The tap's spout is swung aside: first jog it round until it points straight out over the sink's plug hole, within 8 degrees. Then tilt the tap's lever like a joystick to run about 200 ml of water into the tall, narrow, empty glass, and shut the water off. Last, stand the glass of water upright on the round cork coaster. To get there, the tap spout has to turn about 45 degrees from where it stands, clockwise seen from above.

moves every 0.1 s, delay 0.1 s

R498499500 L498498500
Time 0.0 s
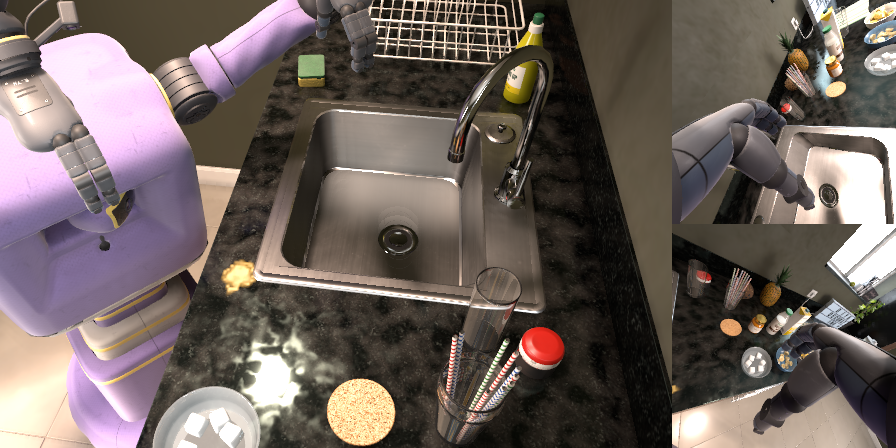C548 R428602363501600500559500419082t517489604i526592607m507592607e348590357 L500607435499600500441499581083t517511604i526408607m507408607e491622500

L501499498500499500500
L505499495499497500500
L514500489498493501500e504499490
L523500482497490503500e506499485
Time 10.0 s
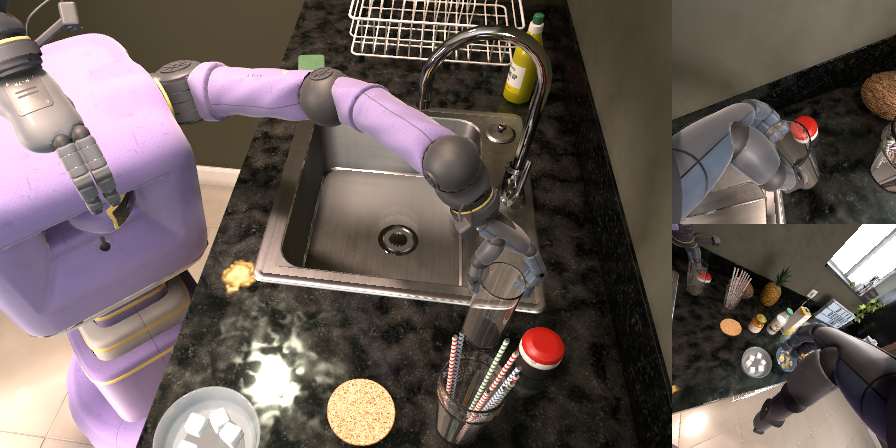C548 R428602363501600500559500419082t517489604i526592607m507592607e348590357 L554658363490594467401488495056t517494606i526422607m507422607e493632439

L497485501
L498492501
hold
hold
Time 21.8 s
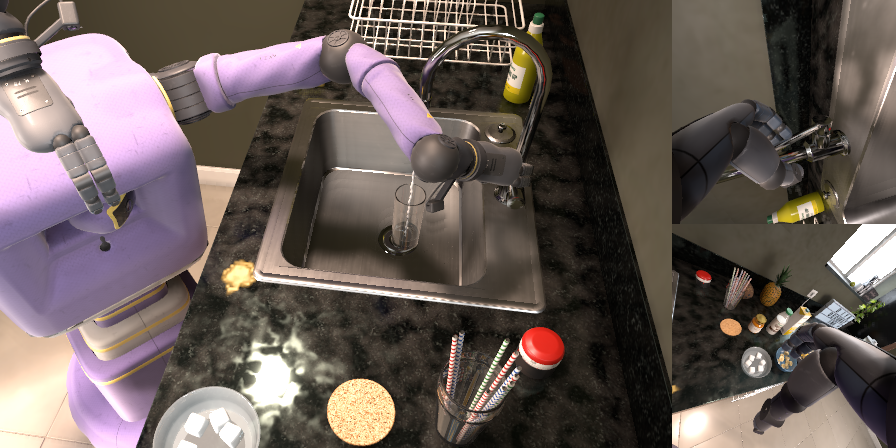C548 R428602363501600500559500419082t517489604i526592607m507592607e348590357 L569663426527560575405506530035t517486605i526435606m507435606e500632468

Lm500504499
Li500504499
hold
Li500503500m500503500
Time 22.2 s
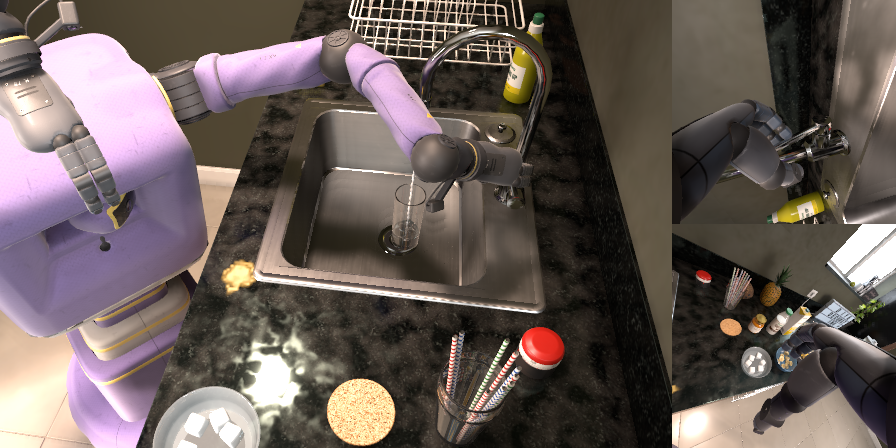C548 R428602363501600500559500419082t517489604i526592607m507592607e348590357 L569663426527560575405506529035t517486605i526436606m507436606e500632468

hold
Lm500503500
Li500503500
Lm500503500
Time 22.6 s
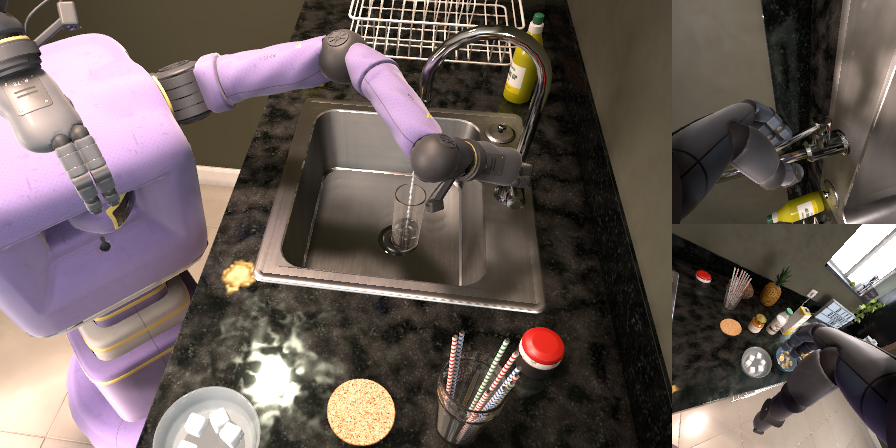C548 R428602363501600500559500419082t517489604i526592607m507592607e348590357 L569663426527560575405506529035t517486605i526435606m507435606e500632468

hold
hold
Li500503499
Lm500502499
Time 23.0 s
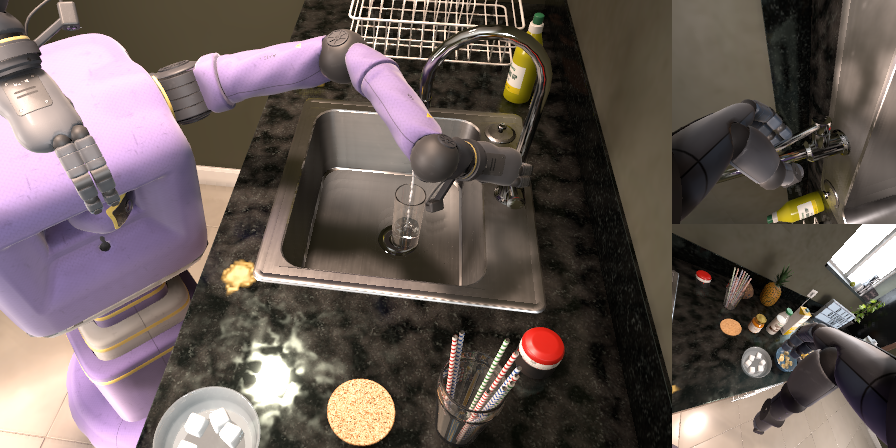C548 R428602363501600500559500419082t517489604i526592607m507592607e348590357 L569663426527560575405506530035t517486605i526435607m507435607e500632468

hold
Li500502499
Li500502500m500502500
hold
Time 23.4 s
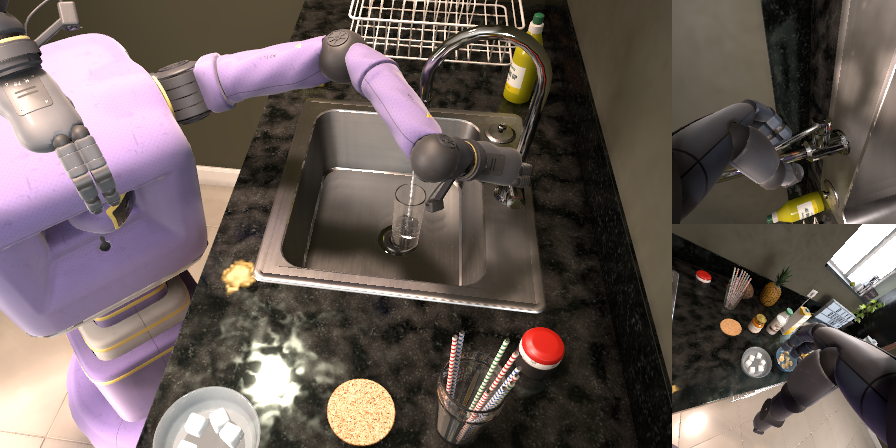C548 R428602363501600500559500419082t517489604i526592607m507592607e348590357 L569663426527560575405506529036t517486605i526434606m507434606e500632468

hold
hold
hold
hold
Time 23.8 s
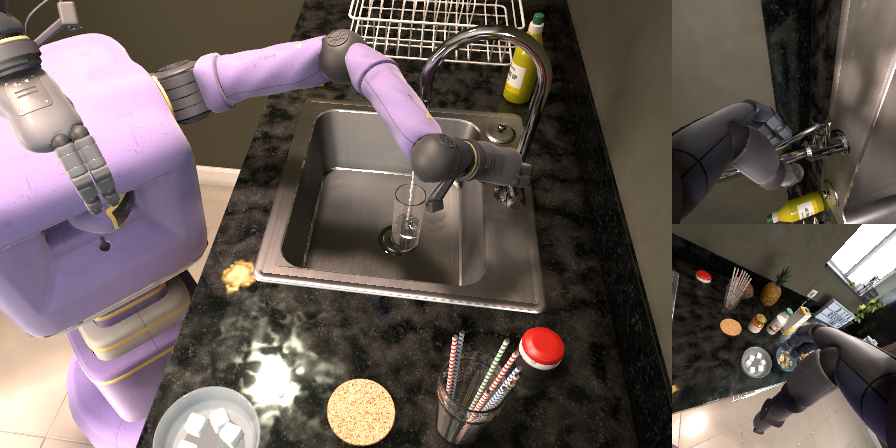C548 R428602363501600500559500419082t517489604i526592607m507592607e348590357 L569663426527560575405506529036t517486605i526434606m507434606e500632468

hold
Lm500502500
hold
hold
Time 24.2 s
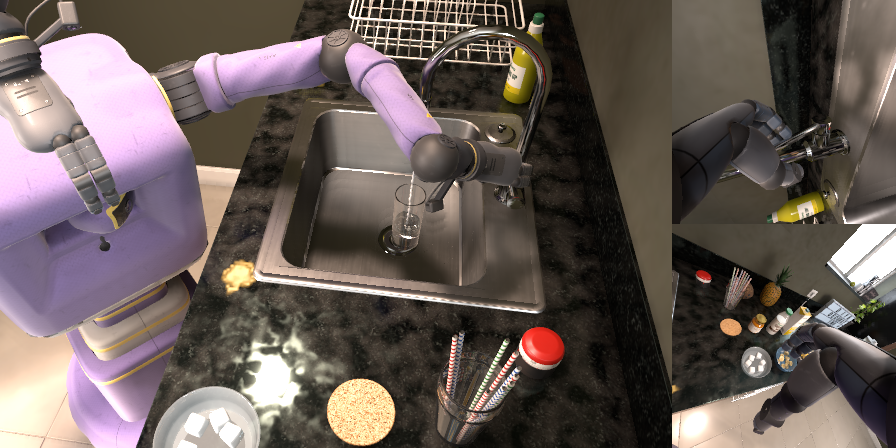C548 R428602363501600500559500419082t517489604i526592607m507592607e348590357 L569663426527560575405506529036t517486605i526434606m507434606e500632468

Lm500501500
Lm500500501
Lm500499500
Lm500500499
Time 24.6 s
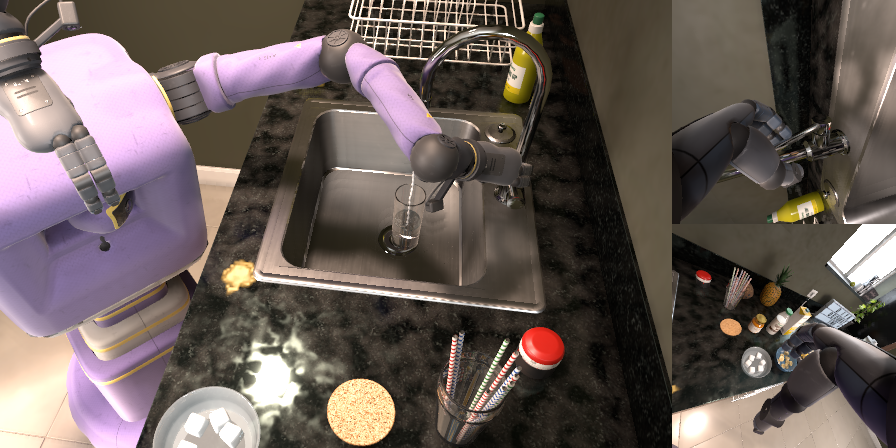C548 R428602363501600500559500419082t517489604i526592607m507592607e348590357 L569663426527560575405506529036t517486605i526434607m507434607e500632468

Lm500501500
Lm500501500
hold
hold
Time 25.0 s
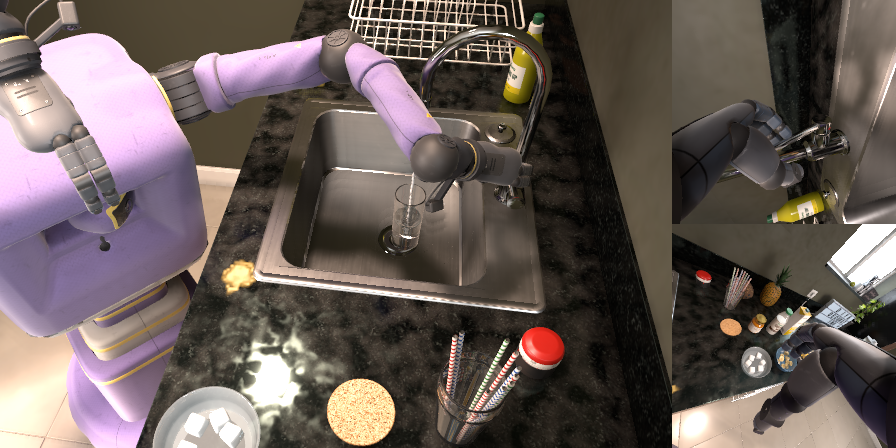C548 R428602363501600500559500419082t517489604i526592607m507592607e348590357 L569663426527560575405506529036t517486605i526434606m507434606e500632468

hold
L501498503
L505498502
L513499501
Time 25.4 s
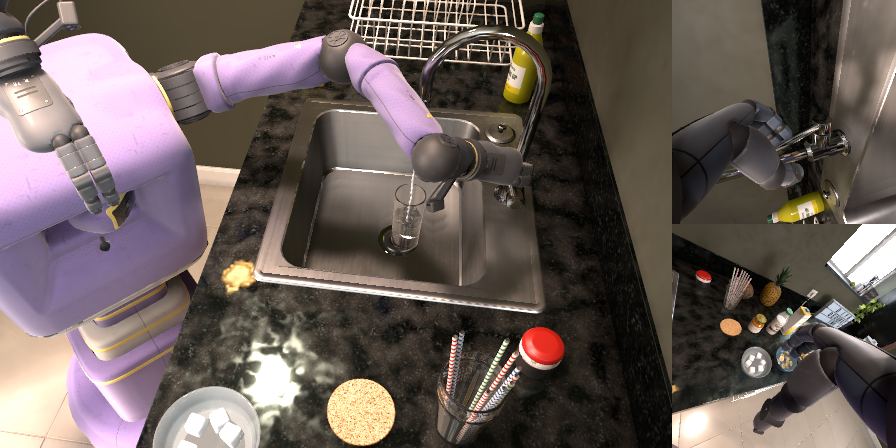C548 R428602363501600500559500419082t517489604i526592607m507592607e348590357 L569663426527560575405506529036t517486605i526434606m507434606e500632468

L521499498m500499500
L525498496i500499500
L524498496
L521498496m500499500
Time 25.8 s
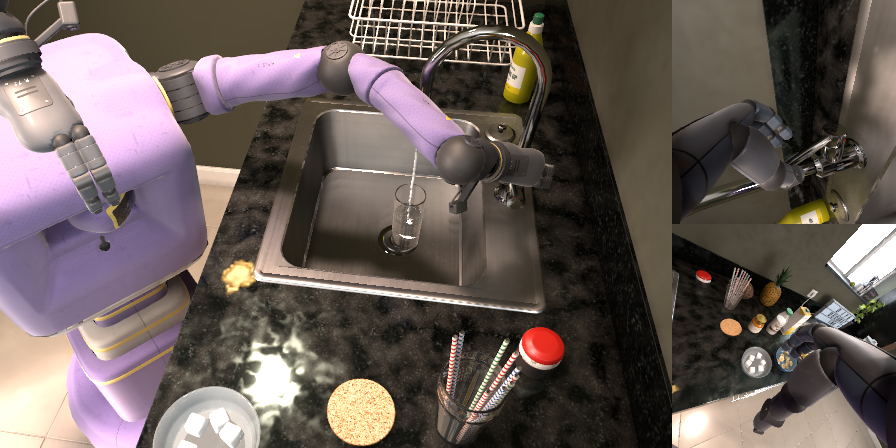C548 R428602363501600500559500419082t517489604i526592607m507592607e348590357 L579663425526560576404505528039t517490606i526435606m507435606e500634461

L518498497t500494500
L514499498t501491500
L510499498t502490500
L506499498t503489500
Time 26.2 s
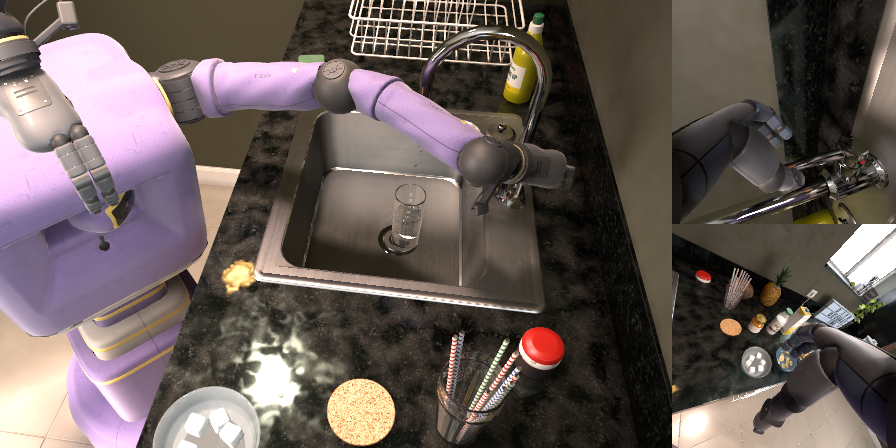C548 R428602363501600500559500419082t517489604i526592607m507592607e349590357 L586663424526560576404505528043t515493605i526434606m507434606e499637451

Lt503485500
Lt504482499
Lt504479499
Lt504477499
